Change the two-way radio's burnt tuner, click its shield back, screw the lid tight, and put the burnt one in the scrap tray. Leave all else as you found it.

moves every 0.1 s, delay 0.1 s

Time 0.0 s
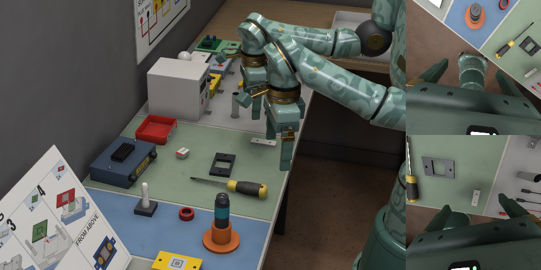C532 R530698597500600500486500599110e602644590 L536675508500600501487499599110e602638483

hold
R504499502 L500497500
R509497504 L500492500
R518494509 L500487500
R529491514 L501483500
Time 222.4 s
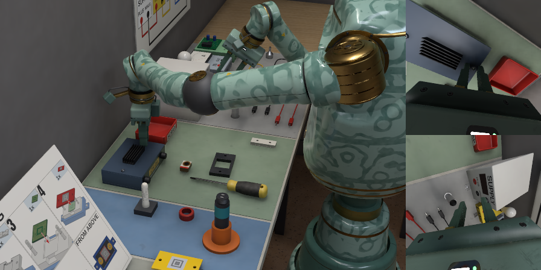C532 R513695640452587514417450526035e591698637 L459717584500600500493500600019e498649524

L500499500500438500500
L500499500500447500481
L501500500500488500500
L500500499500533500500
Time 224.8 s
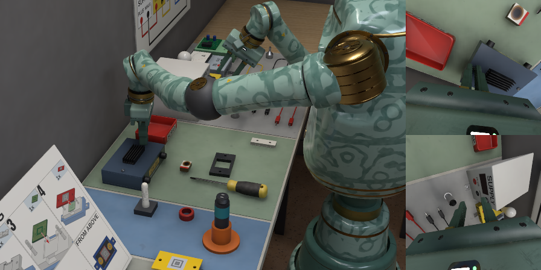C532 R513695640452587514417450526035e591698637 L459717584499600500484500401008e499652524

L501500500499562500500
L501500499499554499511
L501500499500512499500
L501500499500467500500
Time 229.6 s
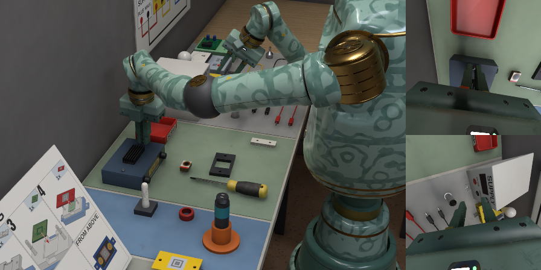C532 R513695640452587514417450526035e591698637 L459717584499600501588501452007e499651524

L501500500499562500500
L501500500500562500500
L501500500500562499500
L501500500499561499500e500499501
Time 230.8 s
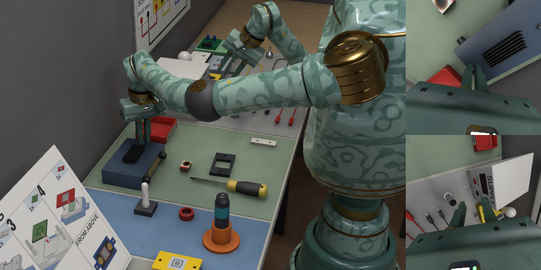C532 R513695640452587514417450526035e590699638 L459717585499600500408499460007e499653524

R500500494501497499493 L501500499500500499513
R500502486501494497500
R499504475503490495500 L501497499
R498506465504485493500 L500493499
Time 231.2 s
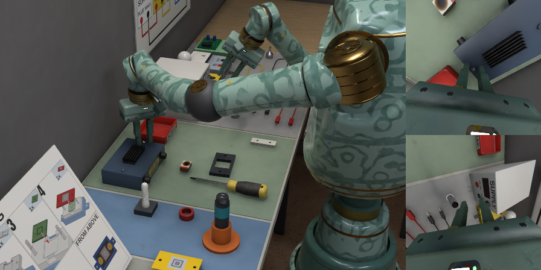C532 R513696636454588512414452520028e590698639 L459717584500600501408500461020e499653524

R497508455505480490500 L498487494
R497510449505477489500 L496482487e492491484
R497510447505476488500e461480516 L494477477
R498509446505476488500e455477512 L491475467
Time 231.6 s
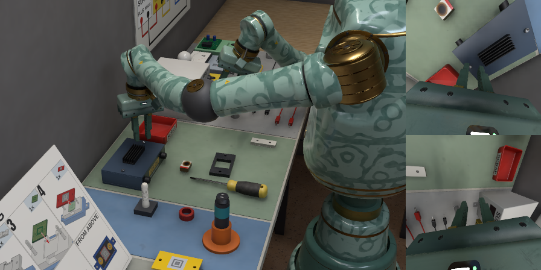C532 R512700617464593507407465491028e581694645 L458711581500600501408500461020e497651521

R498510447505476488500e455479500 L489475459
R498510446504476489500 L488474455
R498509445502475489500 L488474452
R498508445500474489500 L488474452
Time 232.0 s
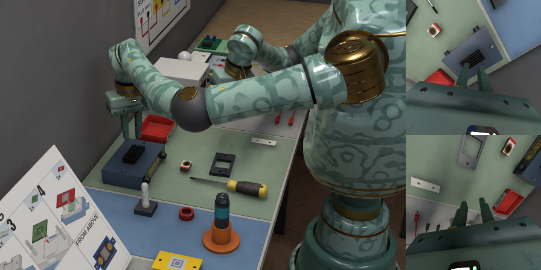C532 R511704595478597505411482457028e563686645 L453701564500600501408500461020e493648504

R497508445499474490500 L487475453
R497509445499474491500 L487475453
R498509445498474491500 L487474453
R498508446498475491500 L488474453
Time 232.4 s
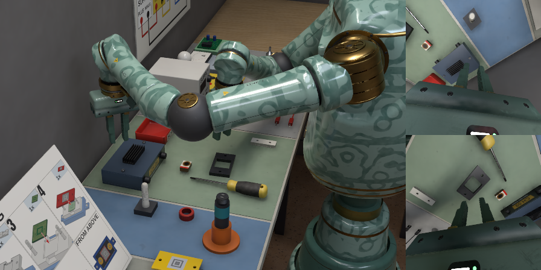C532 R509708573492600500431494428028e553684629 L447691544500600501408500461020e492643488

R498507451498477491500 L488475453
R499506458498480493500 L488475454
R499504470498486495500 L489477458
R500502480498491497500 L491480464
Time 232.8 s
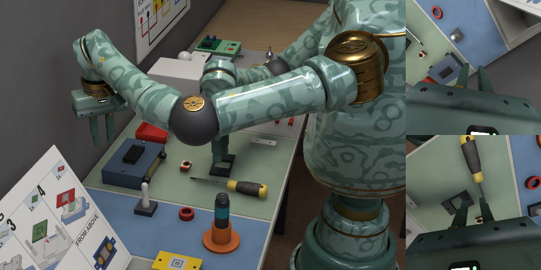C532 R509712554505600498456500410028e548681612 L442680525500600501408500461020e494637476

R500500490499495499500 L493485474
L496491484
L498495493
hold
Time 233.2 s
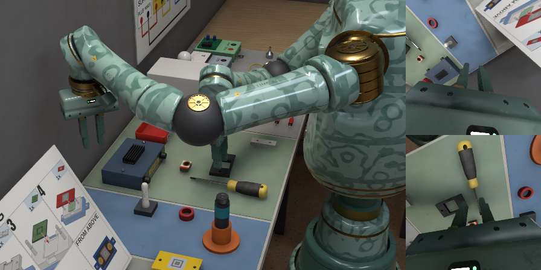C532 R508712551507600498462500407028e547680607 L439675515500600501408500461020e495634470

hold
L501500500
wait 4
R500500500e496497505
Re493495507
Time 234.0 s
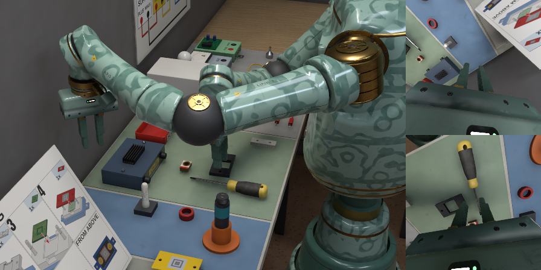C532 R508712551507600497462500408028e547680607 L439675515500600500408500461020e495634470

R499502499
R498505496
R499512494
R501519496
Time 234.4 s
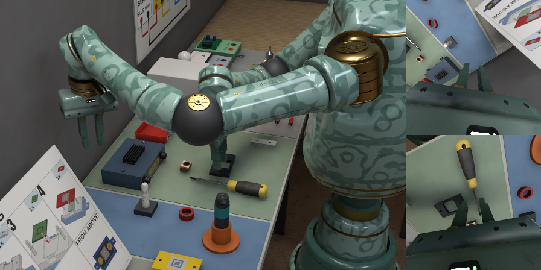C532 R508713550507600497462500408028e546679607 L439675515500600500408500461020e495634470

R502524498
R502525499
R502522500
R502517500
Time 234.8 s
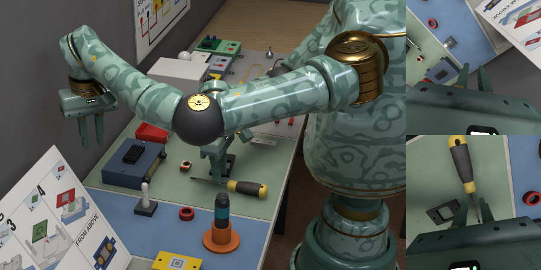C532 R508722549507600497462500408028e551684604 L439675515500600500408500461020e495634470

R501511500
hold
hold
R501499500500500500472
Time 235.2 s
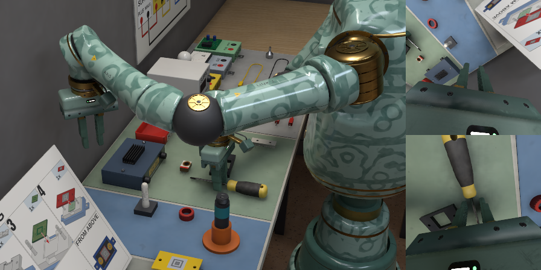C532 R508728549507600497462500408028e554686602 L439675515500600500408500461020e495634470

hold
hold
hold
hold
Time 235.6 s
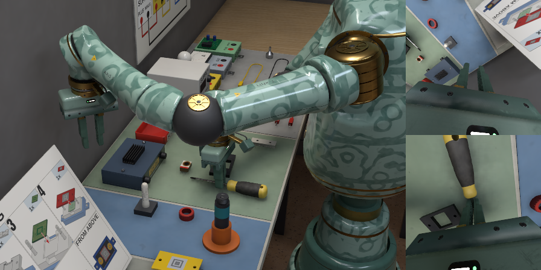C532 R509727549507600497462500408005e554686602 L439675515500600500408500461020e495634470

R500496500
R500491500
R500484500e496496500
R500477500
R501476499
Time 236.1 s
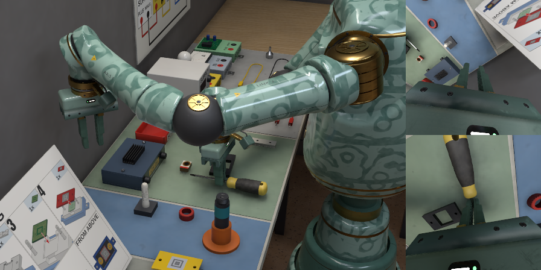C532 R508724549507600497462500408005e553685603 L439675515500600500408500461020e495634470

R501481500
R500489500
R500495500
hold
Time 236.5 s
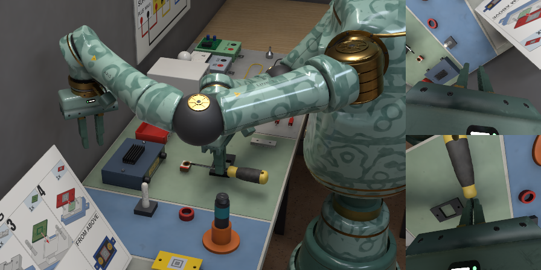C532 R508716549507600497462500408005e549682604 L439675515500600500408500461020e495634470

hold
R500499501 L500499501500499500536
R497496504499503501500 L501499502501496500500
R493492509497506503500 L503498504502492500500
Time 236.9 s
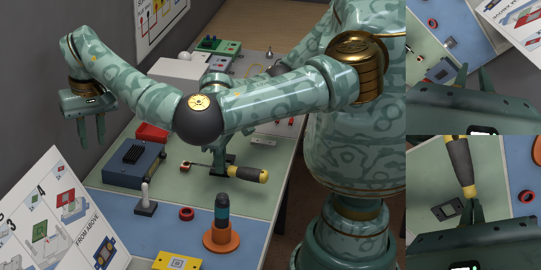C532 R508716549507600497462500408005e549682604 L439675515500600500408500460041e495633470

R487485518495512505500 L505497508503485498500
R482479526494518507500 L506496511505479497500
R476474533493523509500 L506496514507473497500
R473471536491525510500 L507495516508469497500
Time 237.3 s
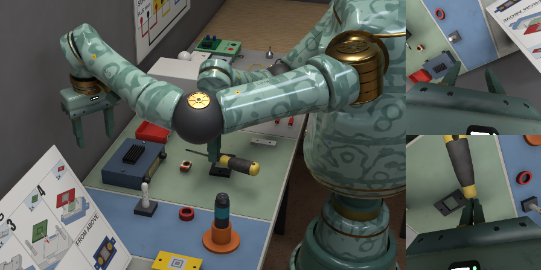C532 R503710556499600490447491416005e550683610 L440674518502600505418505443056e495633470

R472469537491526511500 L508494516508468496500
R472469538491526511500 L508494517508468496500
R472469538489526509500e504503509 L507494517508468495500
R472468538487525508500e502502505 L507494516508468493500e502494494
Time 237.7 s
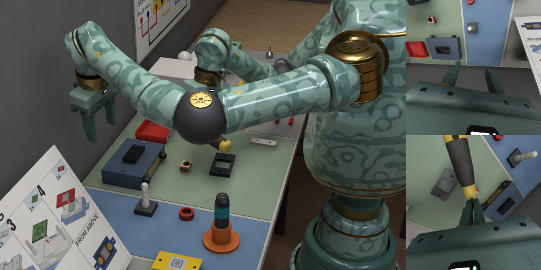C532 R492698571478596481423471443005e553686616 L443672524502598517452516414056e496631468

R472467538485524508500e501501499 L508494516508469492500
R472468538483524508500e500500493 L508494516508469491500
R472468538482523507500 L508494517508469490500
R473468537482522507500 L507495516508470489500
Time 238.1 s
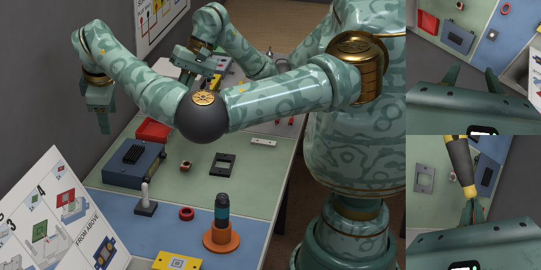C532 R480684587460587472413454481005e553686616 L446670531502596529498529404056e497629465

R475470534484521506500 L507495516508470488500
R478474530486519505500 L508494516508470488500
R484481521490513504500 L508493517508471487500
R490488513494508503500 L508493516508471486500
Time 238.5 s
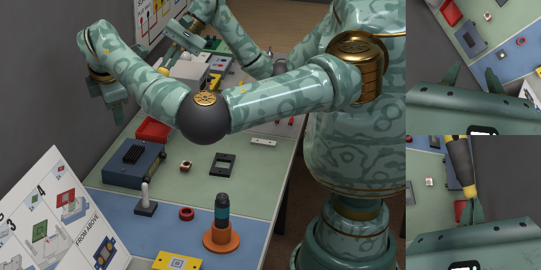C532 R470673601445577467417447515005e549683611 L449668537503592539539535415056e498629464

R495493506497504502500 L508494516508472484500
L508494516508472483500
L508493516508473483500
L507493516508473483500
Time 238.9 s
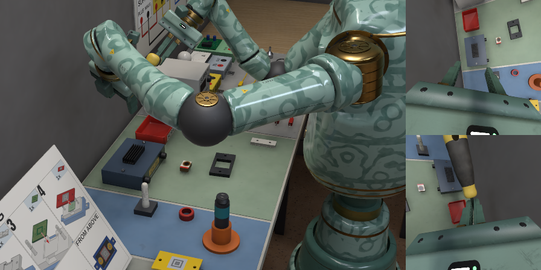C532 R466669606439572467421446529005e548682609 L453665545503586552580529448056e498629462

L507494516508474482500e502496496
L507494516508474480500
L508493516507475479500
L508493516507476478500
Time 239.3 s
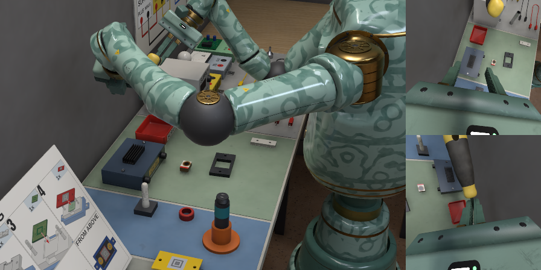C532 R466669606439572467421446529005e548682609 L455663552503578562599508485056e499628461

L508493516508477478500
L508493516508477478500
L508493515508477477500
L507493515508478477500
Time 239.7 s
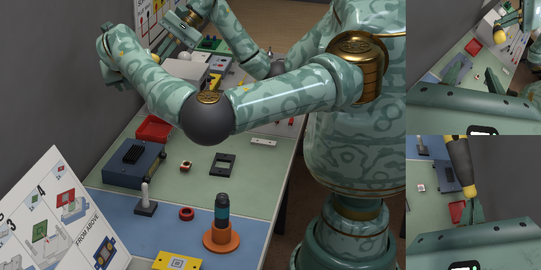C532 R466669606439572467421446529005e548682609 L459660559504570571595476519056e499628461

L508493516508479476500
L508493516507480475500
L508493516507481474500
L508493515508482473500e500497500
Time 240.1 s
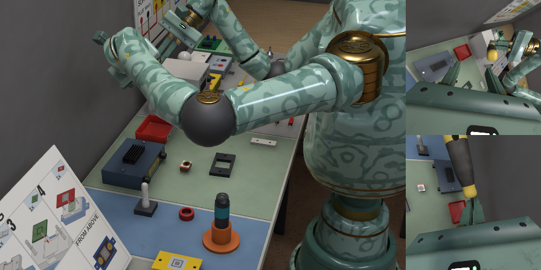C532 R466669606439572467421446529005e548682609 L462657565504561579571442541056e499628461

L508493515508482473500
L507493515508483473500
L507493514507485475500
L506494512506487478500
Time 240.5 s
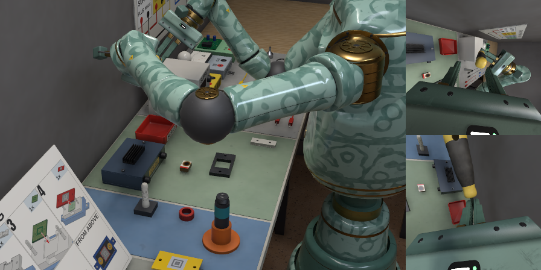C532 R466669606439572467421446529005e548682609 L465655572504551586530417547056e499627461

L505496509504490485500
L503498506503493491500
L502501508502497496500
L501505513
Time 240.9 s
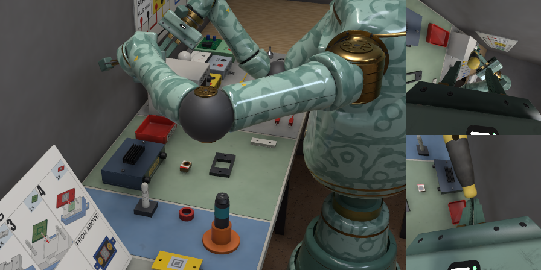C532 R466669606439572467421446529005e548682609 L466653576502544590502410544056e498626462

L501510522500500500500
L501513529
L501515532
L501514530e490503527
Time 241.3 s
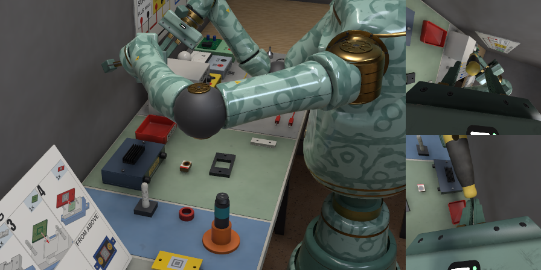C532 R466669606439572467421446529005e548682609 L467657584502544590500410544056e495628469

L501512524e493501522
L501508517
L501504508
L501501502
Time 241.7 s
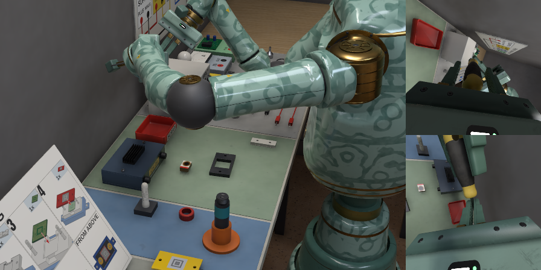C532 R466669606439572467421446529005e548681609 L467662595502544590501410544056e492629478

hold
hold
hold
L501500502
L501501503
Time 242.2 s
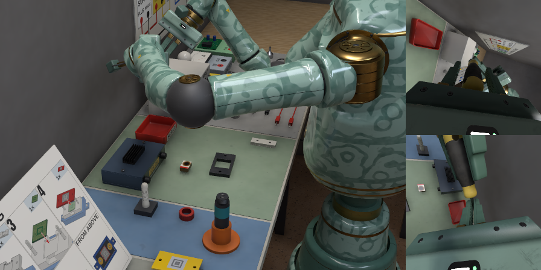C532 R466669606439572467421446529005e548681609 L467662595502544590501410544056e492629479

L501502504
L500501504
L500501504
L500501504
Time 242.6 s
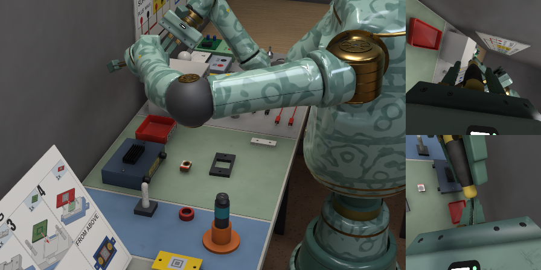C532 R466669606439572467421446529005e548681609 L467663597502544590501410544056e492630480

L501502504
L501501504
L501501504
L501501504
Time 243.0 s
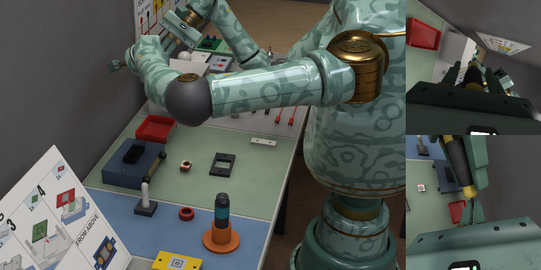C532 R466669606439572467421446529005e548681609 L467664599502544590501410544056e491630482

L501502504
L501502504
R501499499 L501499499
hold
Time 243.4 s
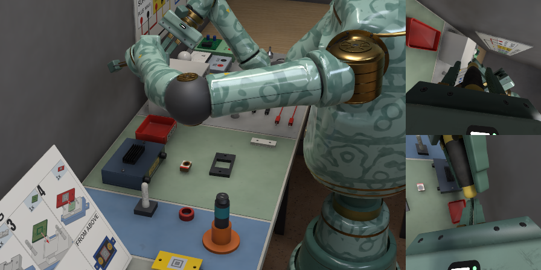C532 R466669606439572467421446529005e548681609 L467664600502544590501410544056e491631483

hold
hold
hold
hold
L500500500500500500460
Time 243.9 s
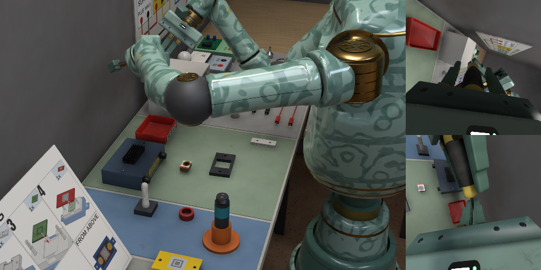C532 R466669606439572467421446529005e548682609 L467664600502544590501410544056e491630482

L500500500500500500460
L501500500500500500461
hold
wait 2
R500499500
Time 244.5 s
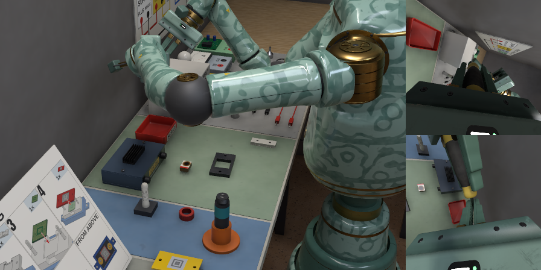C532 R466669606439572467421446529005e548682609 L467664600502544590500410544032e491630482

hold
hold
R501499500500500500523
hold
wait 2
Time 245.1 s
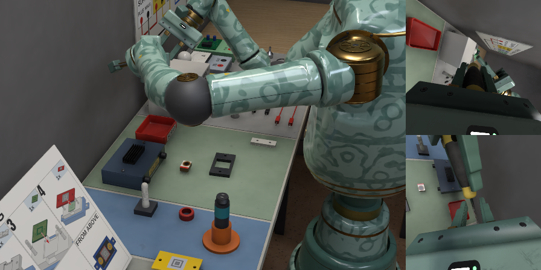C532 R466669606439572467421446528028e548681609 L467665600502544590501410544032e491630483

hold
R502498500
R504496501
R507491504
R510487506
R513485507 L500500499498500500500
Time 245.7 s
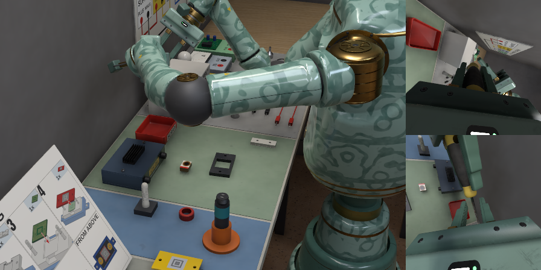C532 R468667607439572467421446529028e548681611 L467664600502544590501410544032e491630483

R514485507 L499503498495500500500
R511487506 L498506495489500500500
R507491503 L497511492483500500500
R504495501 L495515488477500500500
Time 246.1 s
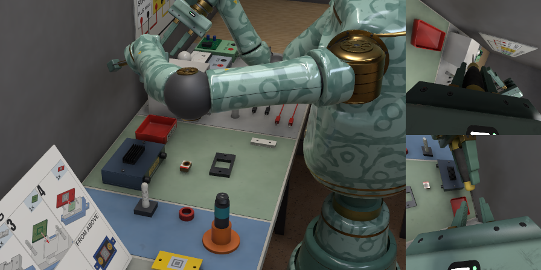C532 R472662609439572467421446529028e547681618 L467666599502548587500413548032e491627484

L493518485472500501500
L492518483469500501500
L493518483469500501500
L493518482469500501500e504476542
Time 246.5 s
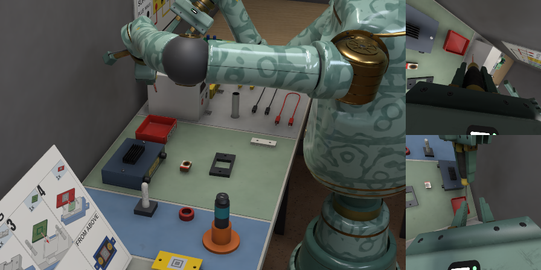C532 R474660610439572467421446528028e547681620 L464673593502579561501439579032e490614494

L493517481468500501500
L493514483470500501500
L495513485474500501500e504509537
L496509488481500500500e503513525
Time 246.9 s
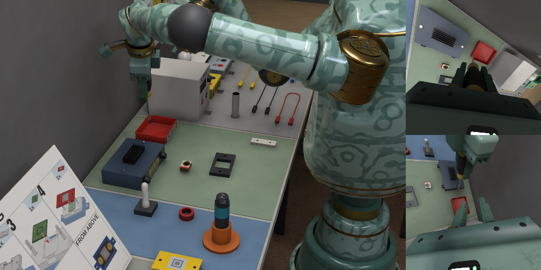C532 R474660610439572467421446528028e547681620 L460681585501598521502479598032e492607511

L498507491487500500500e502512517
L500503496493500500500
L501501499
hold
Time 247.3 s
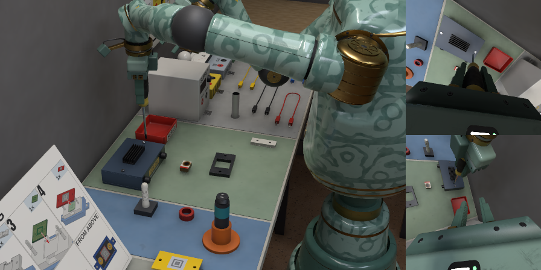C532 R473660610439572467421446528028e547681620 L459684582500600501502499600032e493611519

hold
hold
hold
hold
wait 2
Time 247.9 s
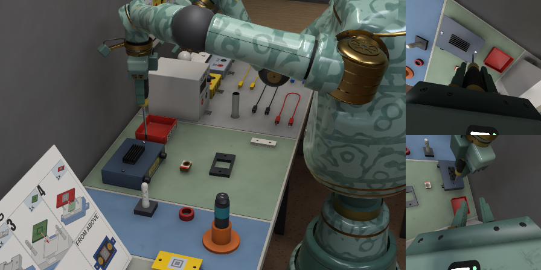C532 R473660610439572467421446528028e547681620 L459684582500600500502500600032e493611520

L499501501
L498502503
L497504505
L496505506
L498506504
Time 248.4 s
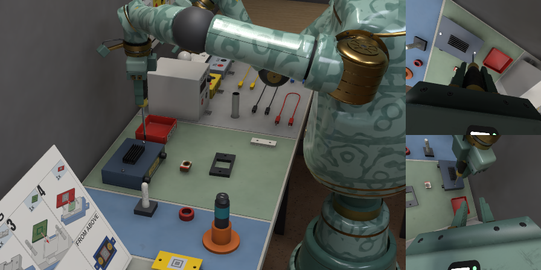C532 R473660610439572467421446528028e547681620 L458685583500600500502500600032e494613521

L499506502
L500505500
hold
L501501500
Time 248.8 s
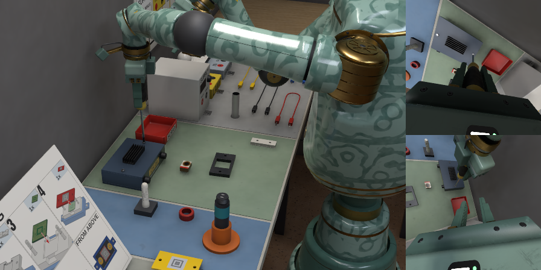C532 R473660610439572467421446528028e547681620 L457688584500600500502500600032e494615523

hold
hold
hold
hold
L500502501499507500500
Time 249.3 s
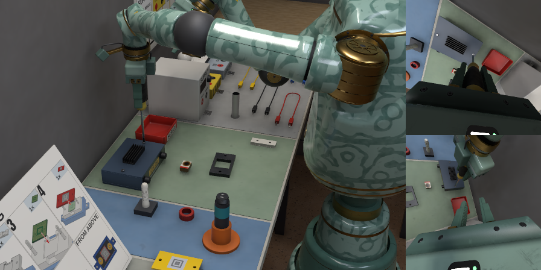C532 R474660610439572467421446528028e547681620 L457688584500600500502500600032e494615523

L500503502499521500500
L501504501500532501500
L500505502500536500500
R500500500 L500506501500536500500
